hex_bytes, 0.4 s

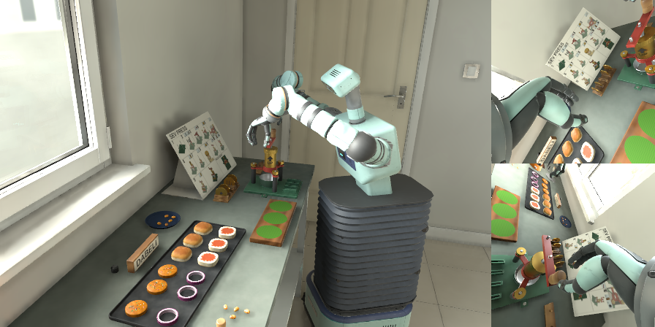R 124 454 1659, 0 100 0, -87 0 -49, 36, tips 13 15 104, 18 64 105, 3 63 105. L 54 441 1346, 0 100 0, 81 1 -58, 29, tips 13 -18 105, 18 -60 106, 3 -61 105. Base. Camera 1531, 0 36 93, 100 -1 0

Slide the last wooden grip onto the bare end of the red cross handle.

7E77F48018008008008D18008008008008008008008008008157F17F9800800800A2D80080080080080080080080080086D9137FF
